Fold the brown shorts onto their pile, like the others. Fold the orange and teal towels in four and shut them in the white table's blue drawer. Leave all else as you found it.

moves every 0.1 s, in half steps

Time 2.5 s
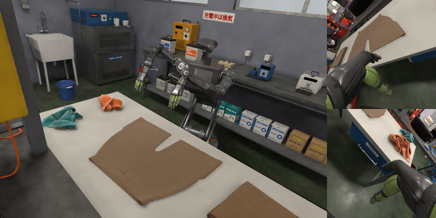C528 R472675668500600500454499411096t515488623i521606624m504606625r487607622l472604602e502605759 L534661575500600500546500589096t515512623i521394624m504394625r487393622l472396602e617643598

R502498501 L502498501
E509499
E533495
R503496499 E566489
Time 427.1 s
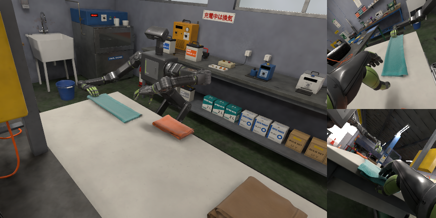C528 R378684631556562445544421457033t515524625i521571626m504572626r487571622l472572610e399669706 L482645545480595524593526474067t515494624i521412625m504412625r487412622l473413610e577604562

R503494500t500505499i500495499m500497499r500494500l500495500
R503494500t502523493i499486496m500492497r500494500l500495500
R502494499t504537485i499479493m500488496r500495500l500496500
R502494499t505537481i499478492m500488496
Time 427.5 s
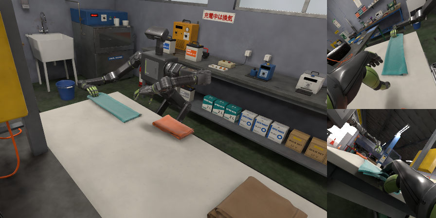C528 R378683631557562445544421457004t516545619i520563624m504564624r487564622l472566610e399669706 L482645545480595524593526474067t515494624i521412625m504412625r487412622l473413610e577604562

R503496500t504526486i500480493m501490497r500497500l501497500
R503496500i500478492m501490497r500497500l501497500
R503496500t503524486i499477492m501489497r500496500l500496500
R503496500t503526485i498476491m500488496r500496500l500496500
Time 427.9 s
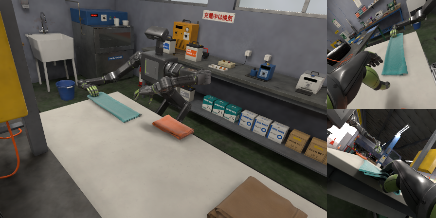C528 R379682630556562445544421457002t517546620i520563625m504563624r487561622l472562610e399669706 L482645545480595524593526474067t515494624i521412625m504412625r487412622l473413610e577604562

R503496500t503526484m500488496r500496500
R503496500t504527483i499475490m500487495r500496500l500497500
R504494499t503528483
Rm501487495
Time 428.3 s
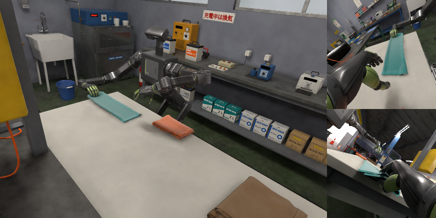C528 R379681630556562445544421457001t518545620i523562626m504562625r487557622l472558610e399669706 L482645545480595524593526474067t515494624i521412625m504412625r487412622l473413610e577604562

Rt503529482i497474489m501487495r500498499l500498500
R501498502r500498499
Rt504530482i498473489
Rm501487495r500498500
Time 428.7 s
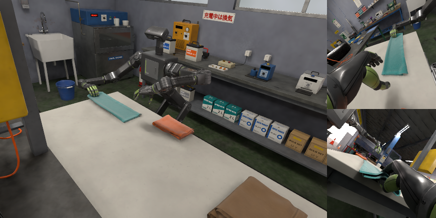C528 R379681630556562445544421457001t517545620i522562626m504561625r487556622l472557610e399669706 L482645545480595524593526474067t515494624i521412625m504412625r487412622l473413610e577604562

Ri500473488m501486494l500499500
Rt503531481i496472488r501497500
Rl500499500
Rm500486494
Rt503532480r500498499l500499500
Rt503533480m501485494
Ri496472487r500498499
Rm501485493r500497500l500499500
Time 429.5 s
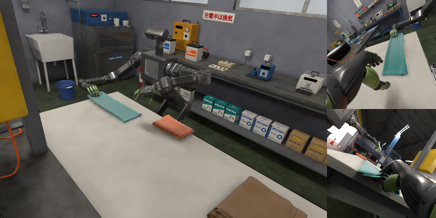C528 R379681630556562445544421457001t518545621i523562626m504560626r487555622l472555610e399669706 L482645545480595524593526474067t515494624i521412625m504412625r487412622l473413610e577604562

R501494502i496471487
R503482497504500505500
R508470494509500508500
R512458490512500511500t504534479
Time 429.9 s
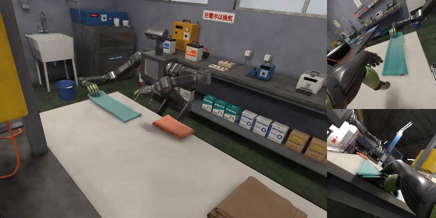C528 R381677629554566448548425454001t518545621i523562627m503560626r487553622l472554610e399669707 L482645545480595524593526474067t515494624i521412625m504412625r487412622l473413610e577604562

R517450486514502514500
R521444481517500517500m502485493l500499500
R524442478519500521500
R527442476520500522500i497470487
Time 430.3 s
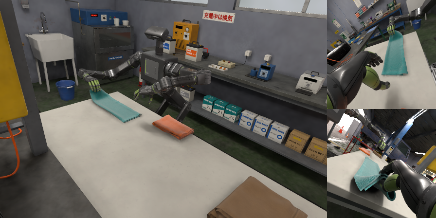C528 R385666625543580458557440444001t518544622i522561627m504559626r487552622l472553610e395665709 L482645545480595524593526474067t515494624i521412625m504412625r487412622l473413610e577604562

R530446473522500524500
R531450472522500524500t504535478r500498499
R531452472520500522500i499471486e474456474
R535454470522500521500m500485493e477454465
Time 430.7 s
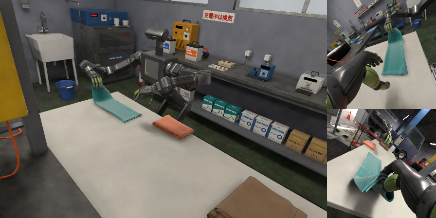C528 R391656619528592473566461435001t517543622i520560627m504559626r487551622l472553610e390656704 L482645545480595524593526474067t515494624i521412625m504412625r487412622l473413610e577604562

R535458470522500521500i499471486
R533462471519500521500t505536477m501485493l500499500
R530468473516500520500t505537477
R525476480513500516500
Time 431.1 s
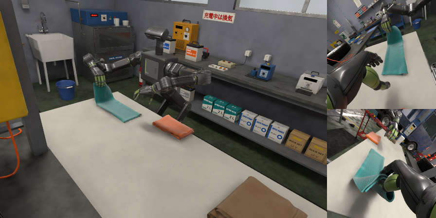C528 R398649612513598487570482431001t517543622i521560627m503558626r487551622l472552610e387647695 L482645545480595524593526474067t515494624i521412625m504412625r487412622l473413610e577604562

R517484486510500510500
hold
R501496502
hold
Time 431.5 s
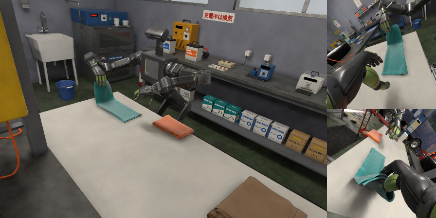C528 R399648611510599490570486430001t517543622i521560627m503558626r487551622l472552610e387645691 L482645545480595524593526474067t515494624i521412625m504412625r487412622l473413610e577604562

hold
hold
B500506500
B500517499
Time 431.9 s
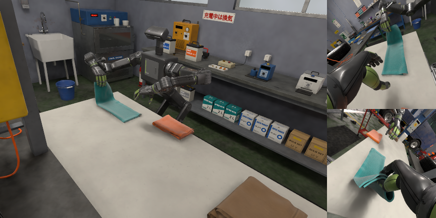C528 R400648611511599490570485430001t517543622i521560627m503558626r487551622l472552610e387645690 L483644545481595524593526473067t515494624i521412625m504412625r487412622l473413610e578604561

B499529498
B499539498
B499547498
B499553498
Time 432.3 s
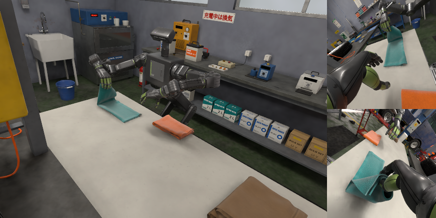C528 R413648598510599490570486430001t517543622i521560627m503558626r487551622l472552610e399645680 L496645532480595524593526473067t515494624i521412625m504412625r487412622l473413610e589604550

B499556497
B499557497
B499555497
B499551498
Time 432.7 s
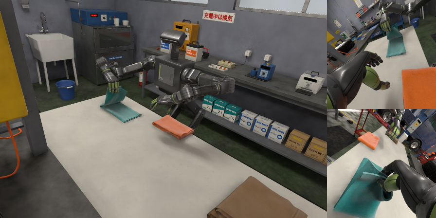C528 R431647582510599490569486429001t517543622i521560627m503558626r487551622l472552610e417645664 L513645514481595525592526472067t515494624i521412625m504412625r487412622l473413610e606604532

B499544498
B499535498
B499524499
B500512500
